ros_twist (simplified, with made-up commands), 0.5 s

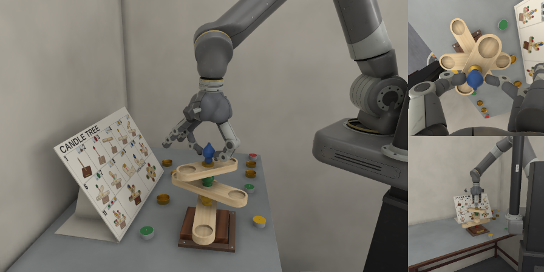R 313 433 234, 1 0 -100, 99 16 1, 37, tips 0 -32 158, 30 122 159, 0 28 160, -30 123 159. Base. Camera -168 933 544, 66 -66 -34, -70 -71 3

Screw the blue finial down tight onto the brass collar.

twist: {linear: {x: -0.002, y: 0.002, z: 0.001}, angular: {x: -0.01, y: 0.00, z: 2.02}}
gripper: {position: 0.037}
thumb: {thumb_x: 0.000, thumb_y: 0.000, thumb_z: 0.000}
index: {index_x: 0.000, index_y: 0.002, index_z: -0.001}
middle: {middle_x: 0.000, middle_y: 0.000, middle_z: 0.000}
ring: {ring_x: 0.000, ring_y: 0.002, ring_z: -0.001}
cmd_vel: {linear: {x: 0.000, y: 0.000}, angular: {z: 0.000}}
